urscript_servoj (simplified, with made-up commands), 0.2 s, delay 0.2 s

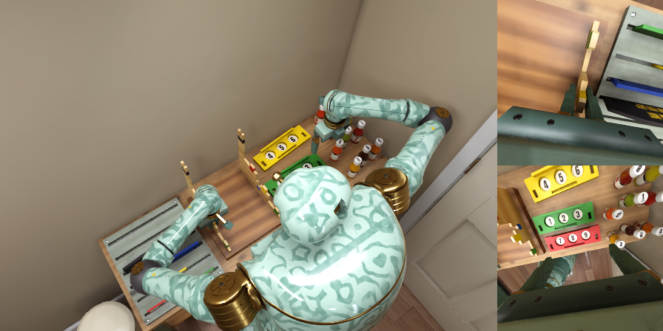R joints 67 77 -60 130 126 -117 92, 348 -330 1031, 0 1 -100, -1 -100 -1, 104. L joints 56 33 -78 107 89 -108 106, 389 123 845, 1 0 -100, 0 100 0, 17. Torso joints 368. Base. Camera -114 298 2168, 41 -27 -87, -56 -83 -1
right: servoj([1.1632, 1.3353, -1.0448, 2.2724, 2.1971, -2.0427, 1.5990])
right: rq_move(14)
left: servoj([0.9705, 0.5747, -1.3638, 1.8729, 1.5591, -1.8860, 1.8444])
left: rq_move(216)
set_torso([0.368])
set_base([0.000, 0.000, 0.0000])

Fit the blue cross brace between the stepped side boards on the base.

left: servoj([0.9845, 0.5848, -1.3617, 1.8961, 1.5770, -1.8969, 1.8612])
left: rq_move(188)
set_base([0.000, 0.000, -0.0002])
